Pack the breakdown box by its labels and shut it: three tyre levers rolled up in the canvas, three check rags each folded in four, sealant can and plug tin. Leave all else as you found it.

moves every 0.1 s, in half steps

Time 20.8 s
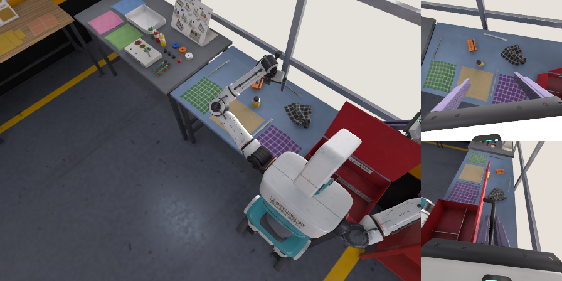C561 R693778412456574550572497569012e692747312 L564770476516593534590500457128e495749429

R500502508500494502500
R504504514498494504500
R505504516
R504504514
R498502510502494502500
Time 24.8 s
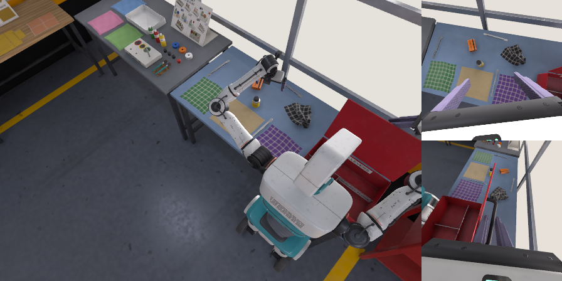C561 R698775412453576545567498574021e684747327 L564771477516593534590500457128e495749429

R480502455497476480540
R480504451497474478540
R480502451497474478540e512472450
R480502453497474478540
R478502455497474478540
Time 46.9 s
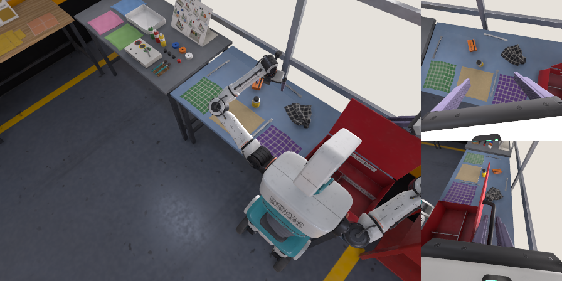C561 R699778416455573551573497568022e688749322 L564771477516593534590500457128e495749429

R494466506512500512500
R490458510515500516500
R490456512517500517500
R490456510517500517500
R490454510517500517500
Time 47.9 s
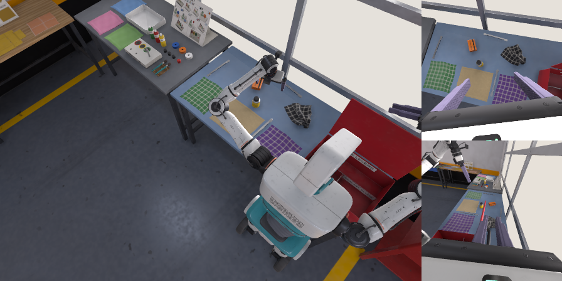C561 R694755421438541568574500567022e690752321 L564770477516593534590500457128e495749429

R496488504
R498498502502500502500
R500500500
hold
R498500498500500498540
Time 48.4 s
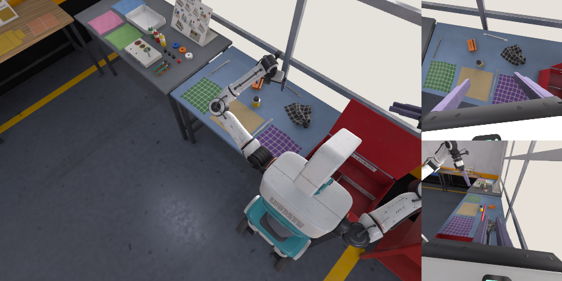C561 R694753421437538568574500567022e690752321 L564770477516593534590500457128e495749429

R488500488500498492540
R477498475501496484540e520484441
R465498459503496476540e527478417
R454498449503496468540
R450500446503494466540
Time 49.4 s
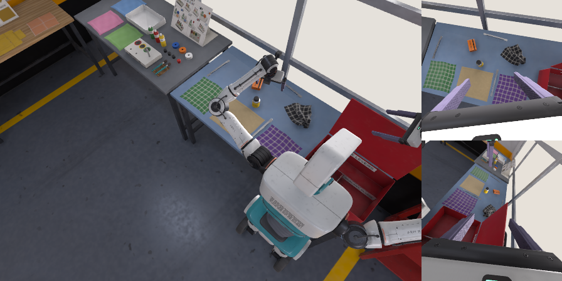C561 R674753399457562566557463573102e696743287 L564770477516593534590500457128e495749429

R482518453495484470500
R488522454491482472500e491484482
R492522454491482472500
R492522454491482470500
R492524454491482470500
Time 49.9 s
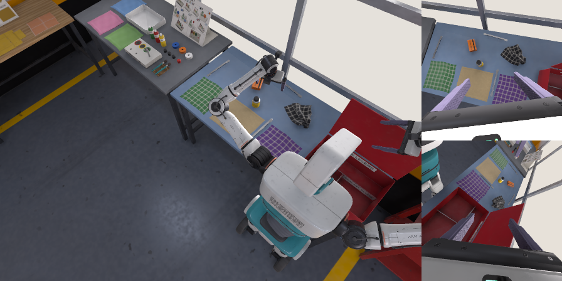C561 R670758387466575557536455582102e694740281 L564771477516593534590500457128e495749429

R494522454491482472500
R495522456491482472500
R493522456491482470500
R493520456491482470500
R494520454491482472500
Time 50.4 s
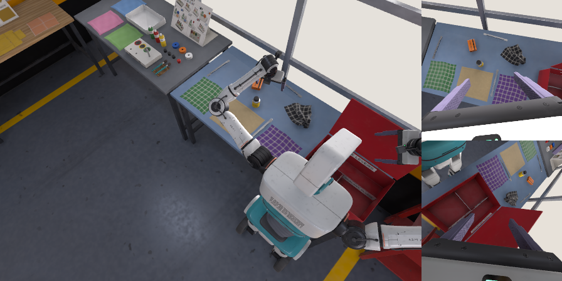C561 R668765374482588545505456589102e692738277 L564770477516593534590500457128e495749429

R496522454491482472500
R497522456491482472500e491490480
R495524460491482472500
R495530462491480474500
R497538468491476478500
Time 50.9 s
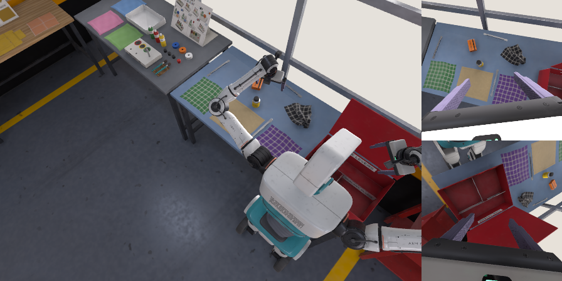C561 R667772362499593536478465591102e691736272 L564771477516593534590500457128e495749429

R499544474491474480500
R499548476491472480500
R501550478491472480500
R499550478489472482500
R499548478489472482500e502506496
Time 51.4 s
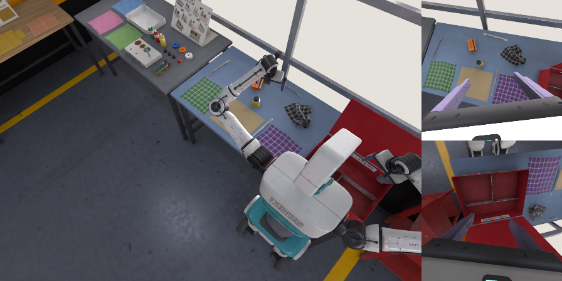C561 R667785355508595529450479584102e693740270 L564770477516593534590500457128e495749429

R501548478491472482500
R501548478491474482500
R499544480491476484500
R499538482491478484500
R500530486494482488500 L500500500
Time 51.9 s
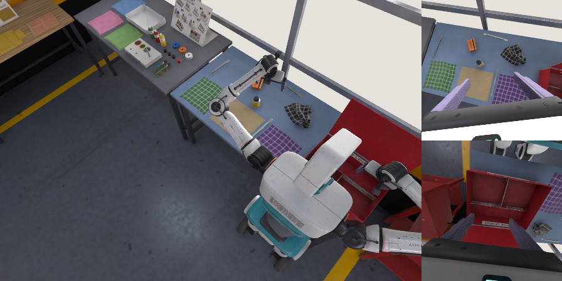C561 R667797350518595524428495570102e694743269 L564771477516593534590500457128e495749429

R500524490496486492500
R500514494498492496500
hold
hold
hold
B499500504
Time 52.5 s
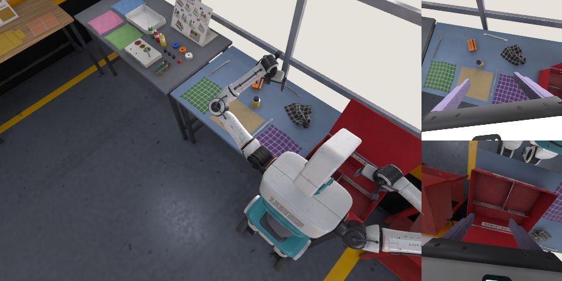C561 R667801348520595524424500565102e694744269 L564770477516593534590500457128e495749429

B498500510
B496500517
B495500524
L498500500 B494500531
R500500502 L498500500 B493500538
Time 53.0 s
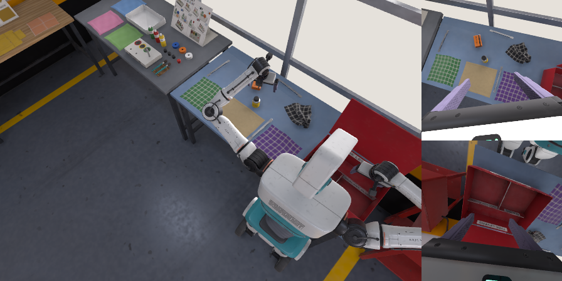C561 R664801353518595525420500560102e696744277 L553770474514593535593500462128e485749422

L498500500 B492499544
R498500500 B490499550
B489500556
L498500498 B489500561
B488499565
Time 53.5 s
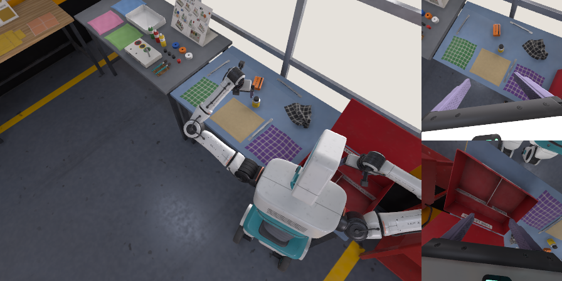C561 R651801367512595528409500542102e698744298 L516770462506593537599500483128e463749398

R500500502 B487499569
L500498498 B486499573
B485499576
B485499579
B485499581
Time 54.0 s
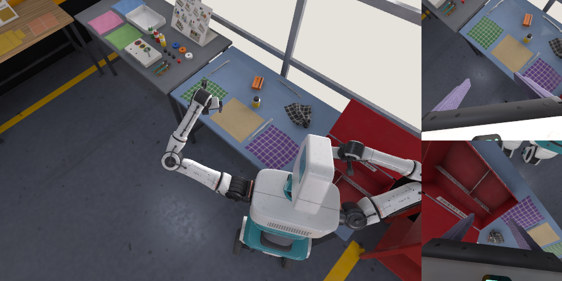C561 R632801380505595530402500517102e695744329 L478770438497593537600500508128e441749357

B485499582
B484499583
B484499583
L500500498 B484498582
B485498581
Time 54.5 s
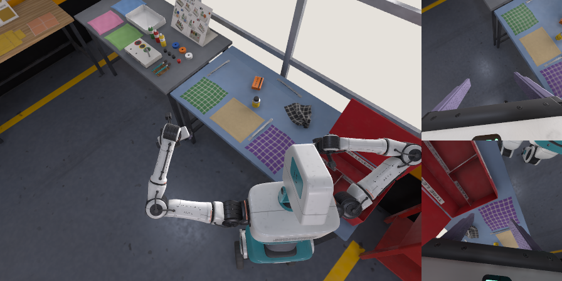C561 R602801388494595530402500483102e680744359 L438771390484593534591500542128e430750307

B485499579
R500500500 B486499576
B486499573
B487499570
B487500566
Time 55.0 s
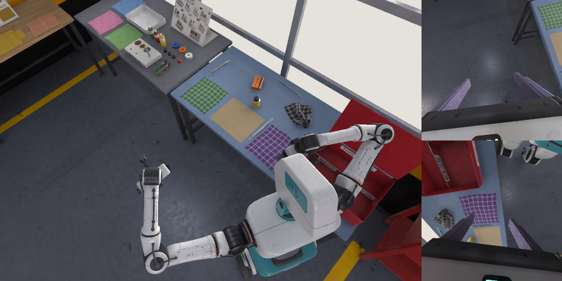C561 R577801388486595527411500455102e660744382 L419770342475593528575500566128e435750260

L500500502 B488500562
B489499557
B491499551
B492500545
L500500502 B493500539
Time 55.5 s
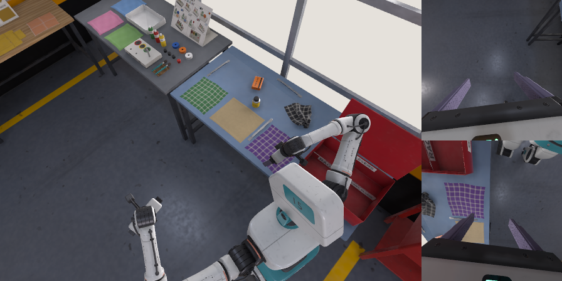C561 R560801383481595524421500439102e641744395 L414770307470593523561500579128e447749228

R500500500 B494500532
R502500500 B495500525
B496500518
L500500502 B498500511
R502500502 L500500502 B500500505
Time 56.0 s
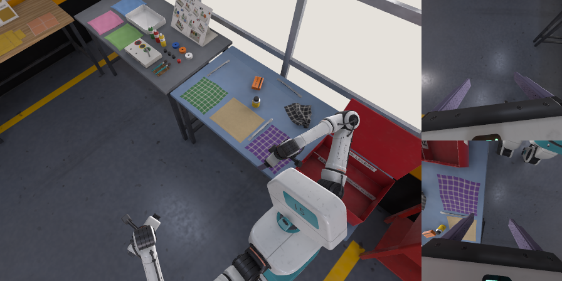C561 R552801379478595522428500431102e633744398 L414770289468593519552500585128e454749216

R502500502 B503500501
L500500502 B509500500
B517500500
B525500500
B532500501
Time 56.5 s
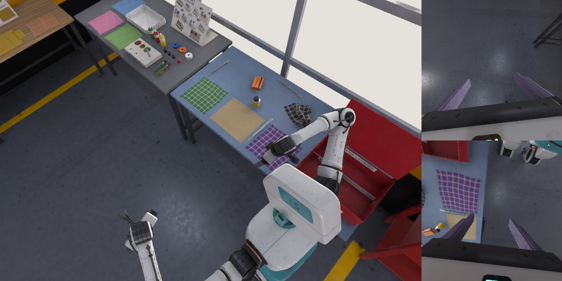C561 R548801384478595522428500431102e629744404 L410770294468593519552500585128e450749221

B538500501
B543500501
B548500501
B554500501
B558500501
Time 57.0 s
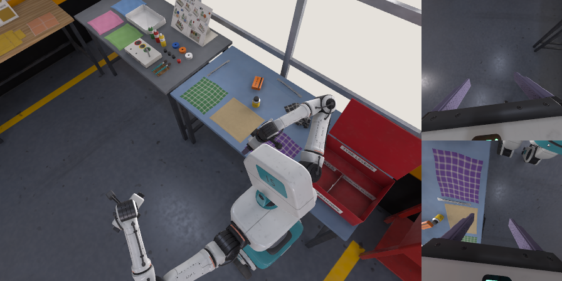C561 R532801404478595522428500430102e613744423 L394770313468593519552500586128e434749240

B562500501
B565500501
B568500501
B569500501
B570500501
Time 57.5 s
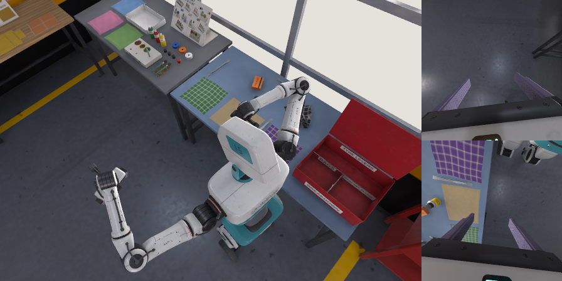C561 R508801432478595522429500430102e589744452 L371770341468593519551500586128e412749268

B571500501
B571500502
B570500502
B568500501
B565500501
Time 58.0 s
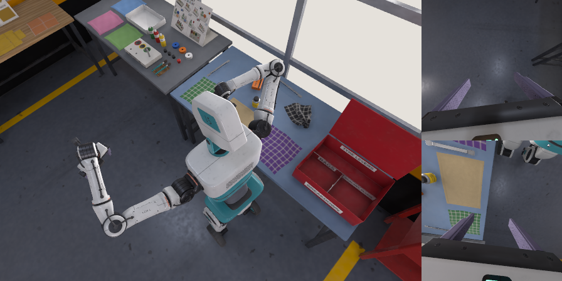C561 R483801462478595522429500430102e564744482 L346771370468593519551500586128e387749297

B562500501
B558500501
B554500501
B549500501
B543500501
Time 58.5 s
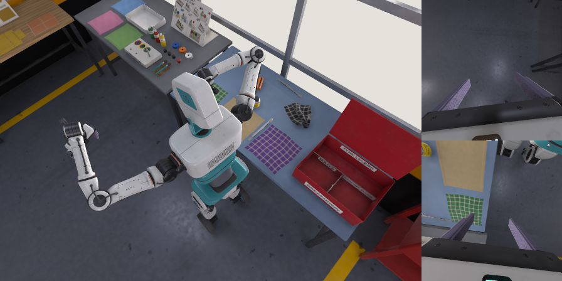C561 R462801486478595521429500429102e543744507 L326771394468593519550500586128e368749321

B537500500
B531500500
B525500500
B518500501
B510500501
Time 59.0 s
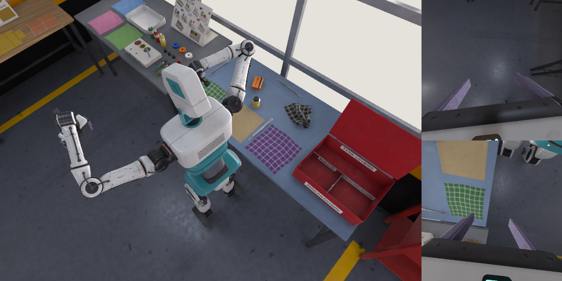C561 R452801498478595521429500429102e533744519 L316771405468593518550500586128e357749333

hold
hold
hold
hold
R502502502500502500460
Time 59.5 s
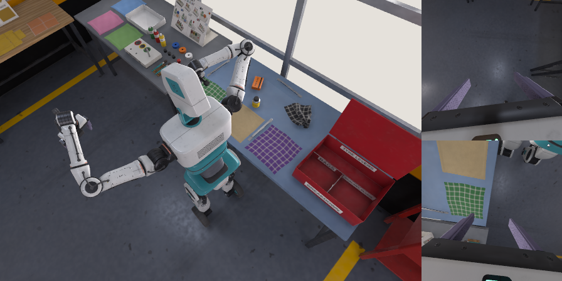C561 R451801499478595521429500429102e532744520 L315770406468593519550500586128e357749333

R514508512500508500460
R529514523500516498460
R543522537500526496500
R554528546502534496460
R560530548502536496474
